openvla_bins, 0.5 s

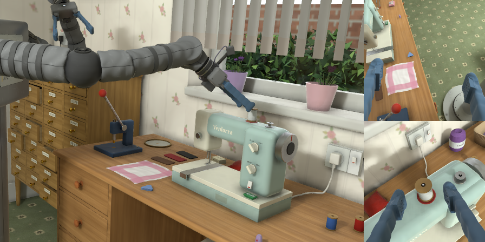R 201 -57 1234, 73 60 32, 24 22 -95, 60. L -418 -340 1477, 41 77 -49, -91 26 -33, 124. Camera 527, 7 -97 -21

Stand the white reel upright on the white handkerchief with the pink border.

144 143 135 128 128 128 123 128 128 128 128 128 128 255
